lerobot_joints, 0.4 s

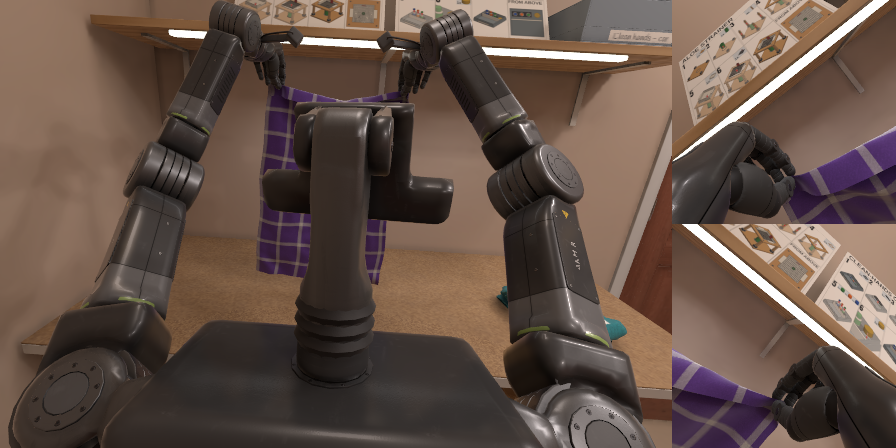R joints 135 12 -63 43 55 -67 25, 693 -114 574, 67 5 -74, 74 7 67, 0, tips 17 43 122, 21 57 125, 4 56 124, -13 53 121, -28 55 109. L joints 129 14 -42 45 41 -72 15, 693 194 574, 67 -6 -74, -74 6 -67, 0, tips 15 -44 121, 21 -58 125, 4 -56 124, -13 -53 122, -28 -55 109. Torso joints 180. Base. Camera -175 5 510, 95 3 -31, 5 -100 6
{"right_j1.pos": 135.2, "right_j2.pos": 12.3, "right_j3.pos": -63.2, "right_j4.pos": 43.0, "right_j5.pos": 54.7, "right_j6.pos": -66.6, "right_j7.pos": 25.2, "right_grip.pos": 0, "right_thumb_x.pos": 16.6, "right_thumb_y.pos": 43.3, "right_thumb_z.pos": 121.9, "right_index_x.pos": 21.3, "right_index_y.pos": 57.0, "right_index_z.pos": 125.2, "right_middle_x.pos": 3.6, "right_middle_y.pos": 56.2, "right_middle_z.pos": 124.2, "right_ring_x.pos": -12.6, "right_ring_y.pos": 52.7, "right_ring_z.pos": 121.5, "right_little_x.pos": -27.6, "right_little_y.pos": 54.8, "right_little_z.pos": 109.4, "left_j1.pos": 128.8, "left_j2.pos": 13.9, "left_j3.pos": -42.1, "left_j4.pos": 44.6, "left_j5.pos": 40.7, "left_j6.pos": -72.4, "left_j7.pos": 15.1, "left_grip.pos": 0, "left_thumb_x.pos": 15.4, "left_thumb_y.pos": -43.9, "left_thumb_z.pos": 121.4, "left_index_x.pos": 21.2, "left_index_y.pos": -57.8, "left_index_z.pos": 125.1, "left_middle_x.pos": 3.6, "left_middle_y.pos": -56.4, "left_middle_z.pos": 123.9, "left_ring_x.pos": -12.9, "left_ring_y.pos": -53.2, "left_ring_z.pos": 122.0, "left_little_x.pos": -27.9, "left_little_y.pos": -55.0, "left_little_z.pos": 109.4, "t1.pos": 179.5, "forward.pos": 0.0, "left.pos": 0.0, "turn_left.pos": 0.0}

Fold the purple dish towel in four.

{"right_j1.pos": 135.3, "right_j2.pos": 11.8, "right_j3.pos": -63.3, "right_j4.pos": 42.7, "right_j5.pos": 54.6, "right_j6.pos": -66.5, "right_j7.pos": 25.3, "right_grip.pos": 0, "right_thumb_x.pos": 17.0, "right_thumb_y.pos": 52.4, "right_thumb_z.pos": 118.4, "right_index_x.pos": 20.5, "right_index_y.pos": 48.8, "right_index_z.pos": 122.1, "right_middle_x.pos": 3.8, "right_middle_y.pos": 53.9, "right_middle_z.pos": 123.1, "right_ring_x.pos": -12.6, "right_ring_y.pos": 52.9, "right_ring_z.pos": 121.5, "right_little_x.pos": -27.6, "right_little_y.pos": 55.4, "right_little_z.pos": 109.4, "left_j1.pos": 128.7, "left_j2.pos": 14.2, "left_j3.pos": -42.0, "left_j4.pos": 44.9, "left_j5.pos": 40.8, "left_j6.pos": -72.5, "left_j7.pos": 14.9, "left_grip.pos": 0, "left_thumb_x.pos": 16.5, "left_thumb_y.pos": -51.6, "left_thumb_z.pos": 118.3, "left_index_x.pos": 20.9, "left_index_y.pos": -50.4, "left_index_z.pos": 122.6, "left_middle_x.pos": 3.8, "left_middle_y.pos": -54.0, "left_middle_z.pos": 122.9, "left_ring_x.pos": -12.9, "left_ring_y.pos": -53.1, "left_ring_z.pos": 122.0, "left_little_x.pos": -27.9, "left_little_y.pos": -54.9, "left_little_z.pos": 109.4, "t1.pos": 179.6, "forward.pos": -4.0, "left.pos": -98.3, "turn_left.pos": 0.0}
